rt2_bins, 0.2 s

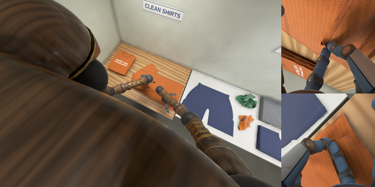R 508 -99 862, 13 -70 -71, -12 70 -71, 0, tips 0 -5 179, 115 0 177, 2 11 181, -120 0 176. L 525 351 882, 19 40 -89, -27 -85 -44, 0, tips 0 11 182, 115 0 177, -1 -6 182, -115 0 177. Base. Head 38 70. Camera 79 35 1936, 26 20 -94, 61 -79 0

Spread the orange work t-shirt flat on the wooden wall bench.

0 128 128 128 128 128 128 255 128 128 128 128 128 128 128 128 128 128 128 128 128 128 128 127 129 128 255 128 128 128 128 128 128 128 128 128 128 128 128 128 128 128 128 128
